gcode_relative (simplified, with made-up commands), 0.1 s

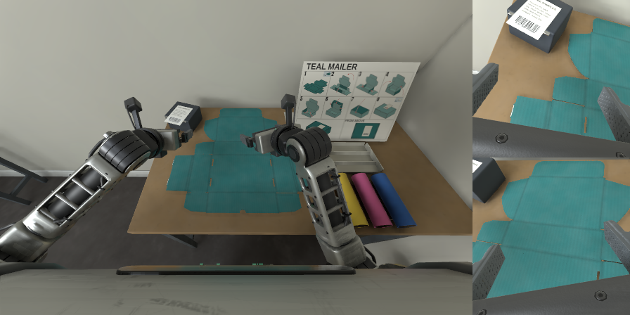R 453 -76 179, 75 28 -60, 35 -94 0, 110. L 454 203 176, 80 1 -61, 1 -100 0, 110. Base. Head 0 55. Camera 112 0 534, 57 0 -82, 0 -100 0

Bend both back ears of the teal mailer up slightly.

T1 G91 G1 X4.8 Y-9.2 Z-8.5 A-0.8 B4.5 C-1.4 S110.0
T2 G91 G1 X5.0 Y-6.6 Z-9.4 A-0.2 B5.1 C0.0 S110.0
